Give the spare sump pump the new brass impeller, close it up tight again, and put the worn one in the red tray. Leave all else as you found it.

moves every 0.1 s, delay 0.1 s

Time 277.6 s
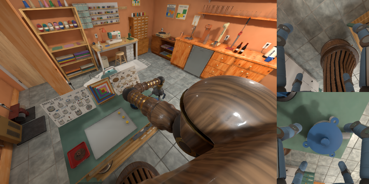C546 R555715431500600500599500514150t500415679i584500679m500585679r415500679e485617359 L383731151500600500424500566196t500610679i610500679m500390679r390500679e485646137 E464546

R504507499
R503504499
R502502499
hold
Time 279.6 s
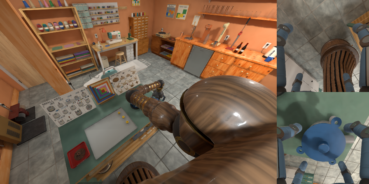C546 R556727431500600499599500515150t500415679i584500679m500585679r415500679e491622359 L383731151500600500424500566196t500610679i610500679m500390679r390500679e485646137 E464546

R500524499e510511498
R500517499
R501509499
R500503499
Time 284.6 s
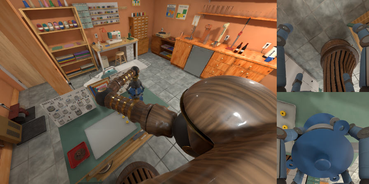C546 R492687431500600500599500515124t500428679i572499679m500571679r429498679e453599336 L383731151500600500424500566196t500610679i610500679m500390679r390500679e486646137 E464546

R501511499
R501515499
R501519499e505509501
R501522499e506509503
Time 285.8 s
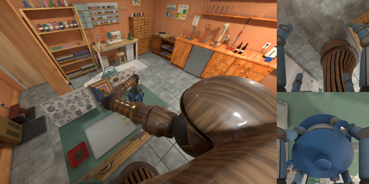C546 R492708431500600499599500514124t500428679i572499679m500571679r429499679e458609337 L383731151500600500424500566196t500610679i610500679m500390679r390500679e486646136 E464546

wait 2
R501499499t500511499i475503497m500477497r524503497
Rt500504500i491501500m500492500r508501500
Rt500499500i501500500m500501500r499500500
Rt500499500i501500500m500501500r499500500
Rt500498500i501500500m500501500r498500500
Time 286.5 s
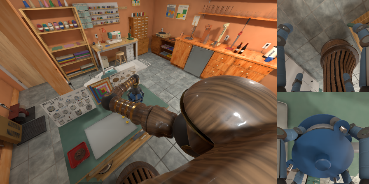C546 R492708431500600500599500514127t500426679i574499679m500573679r427499679e458610337 L383731151500600500424500566196t500610679i610500679m500390679r390500679e485646137 E464546

Rt500498500i501500500m500502500r498500500
Rt500494500i505500500m500506500r494500500
Rt500492500i510501500m500510500r491501500
Ri508501500m500508500
Ri504501500
hold
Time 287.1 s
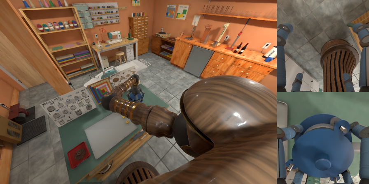C546 R492708431500600500599500515144t500418679i582499679m500582679r419499679e458610337 L383731151500600500424500566196t500610679i610500679m500390679r390500679e485646137 E464546

hold
hold
R501499500
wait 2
R501498499
R501494499
R501490500
R501484500
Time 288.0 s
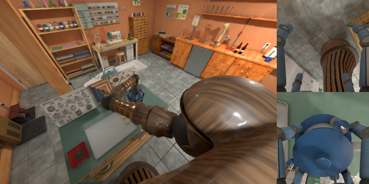C546 R492707431500600500599500515146t500417679i583500679m500583679r418499679e458609337 L383731151500600500424500566196t500610679i610500679m500390679r390500679e485646137 E464546

R501477500
R501471500e493484501
R501469499e493482501
R501467498e493483500
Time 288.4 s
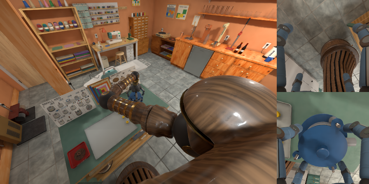C546 R491698431500600500599500515146t500417679i583500679m500583679r418499679e455605336 L383731151500600500425500566196t500610679i610500679m500390679r390500679e485646137 E464546

R500468497500499500500t500506500i498500500m500498500r502501500e493485499
R494475490500492500500t500511500i492500500m500492500r508501500
R487484482499486500500t500513500i489500500m500489500r511500500
R482493476499481500500t500508500i489500500m500488500r512500500
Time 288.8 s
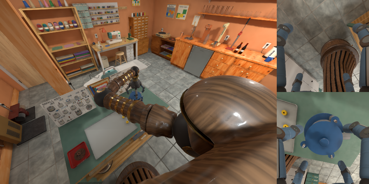C546 R490685429500600501598500520138t500423679i581500679m500580679r420500679e451598334 L383731151500600500424500566196t500610679i610500679m500390679r390500679e485646137 E464546

R481499474500478499500i488500500m500488500r512500500
R480502473500477499500t500505500i488500500m500488500r512500500e487506471
R481503473499478500500t500510500i488500500m500488500r512500500e488504472
R481503473499479500500t500512500i488500500m500488500r512500500e490506472
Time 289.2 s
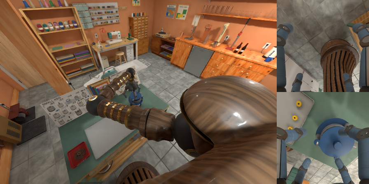C546 R482684418500600500587499550115t500431679i566500679m500566679r435500679e445600322 L383731151500600500424500566196t500610679i610500679m500390679r390500679e486646137 E464546

R481503473499479500500t500512500i488500500m500488500r512500500e491507471
R481503474500479500500t500512500i487500500m500487500r513500500e492507471
R482504473500479500500t500513500i487500500m500487500r513500500
R481503473499478500500t500513500i487500500m500487500r513500500
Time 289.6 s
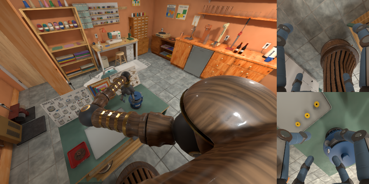C546 R473685407501600501566499575085t500447679i552500679m500551679r449500679e440603308 L383731151500600500424500566196t500610679i610500679m500390679r390500679e486646137 E464546

R481504474499477501500t500513500i487500500m500487500r513500500
R483507477499481501500t500513500i487500500m500487500r513500500
R485512480499486500500i492500499m500492499r504500499e499507478
R490521485500490500500t500506497i490500496m500491496r509500496e501509484
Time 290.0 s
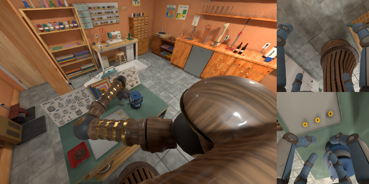C546 R464687396500600500538500592053t500463679i536500680m500536679r464500679e439608295 L383731151500600500424500566196t500610679i610500679m500390679r390500679e486646137 E464546

R495529491500493500500t500502500i497500500m500497500r503500500
R497532494499495500500t500504499i496500499m500496499r504500499
R497532494500496501500t500510496i487500494m500487494r512500494
R497533494500495501500t500501501i499500501m500500501r501500501
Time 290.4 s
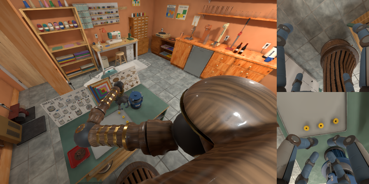C546 R460699391501600500527500596041t500469678i530500678m500529678r470500678e440613290 L383731151500600500424500566196t500610679i610500679m500390679r390500679e486646137 E464546

R497532493500495500500t500501500i498500500m500498500r502500500
R497530494500496500500t500506497i491500496m500491496r509500496e506512496
R497529494500496501500t500498501i504500502m500503502r497500502e506511497
R497526495501496501500m500506503e506512497
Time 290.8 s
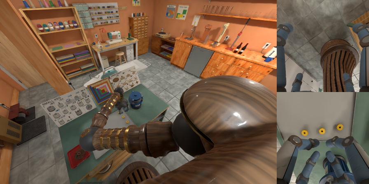C546 R458713388501600499520500598029t500475677i523500676m500523676r476500676e444621288 L383731151500600500424500566196t500610679i610500679m500390679r390500679e486646137 E464546

R498523496501496500500e506511496
R499519496500497500500t500498501
R499514497500498501500
R500510498
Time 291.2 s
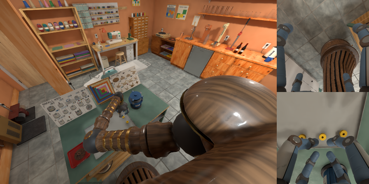C546 R456724386501600500514500599038t500471679i528500679m500528679r472500679e446625287 L383731151500600500424500566196t500610679i610500679m500390679r390500679e486646137 E464546

R500507498500499500500
R501504499
hold
hold
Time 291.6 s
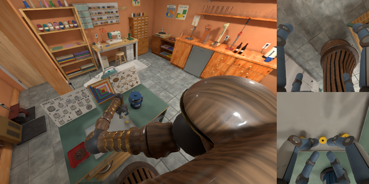C546 R456728385501600500513500599038t500471679i529500679m500529679r471500679e447627287 L383731151500600500424500566196t500610679i610500679m500390679r390500679e486646137 E464546

hold
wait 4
R501508500
R501518500
R502524500
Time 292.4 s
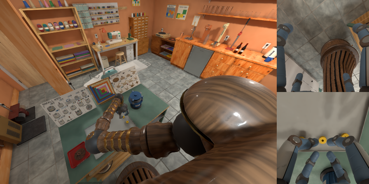C546 R456729386501600500513500599038t500471679i529500679m500529679r471500679e448628287 L383731151500600500424500566196t500610679i610500679m500390679r390500679e486646137 E464546

R502525499t500503500i497500500m500497500r503500500
R502521499t500508500i491500500m500492500r509500500e505507504
R501514500t500507500i494500500m500494500r506500500
R501506500t500504498i493500497m500494497r506500497
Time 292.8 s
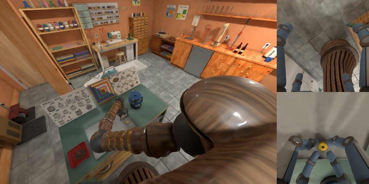C546 R456740385501600499513501599033t500474679i526500679m500526679r474500679e451632289 L383731151500600500424500566196t500610679i610500679m500390679r390500679e486646137 E464546

Rt500502500i497500500m500498500r503500500
R501500499t500504500i500501500r500500501
Rt500502499i496500498m500497499r504500498
Rt500505496i490500494m500490494r510500494
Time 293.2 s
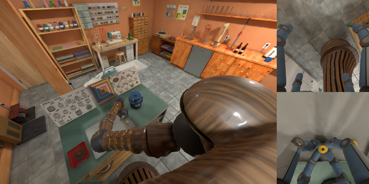C546 R456741385501600500513500599024t500479679i522500679m500522679r478500679e451632289 L383731151500600500424500566196t500610679i610500679m500390679r390500679e486646137 E464546

Rt500507495i485499492m500485491r515500491
R501493500i487500493m500487493r513500493
R501481500
R502466504500496501500m500489494
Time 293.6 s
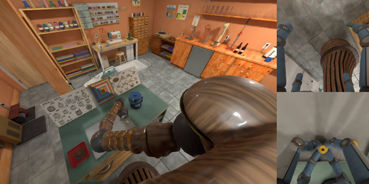C546 R456740385501600500513500599021t500479677i520499678m500520677r480500678e451632289 L383731151500600500424500566196t500610679i610500679m500390679r390500679e486646137 E464546

R505453510500489500500e491486501
R508446516500482500500e491485507
R511444521500477500500e494488514
R512445524499474500500e497490519
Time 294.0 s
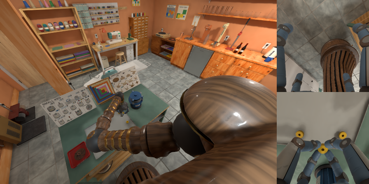C546 R458722389500600500497500600021t500479677i520499678m500520677r480500678e448627289 L383731151500600500424500566196t500610679i610500679m500390679r390500679e486646137 E464546

R512445526499472500500e499490522
R513449528500471499500e501492526
R515456532500470500500e504494532
R517468536500465500500e509498538
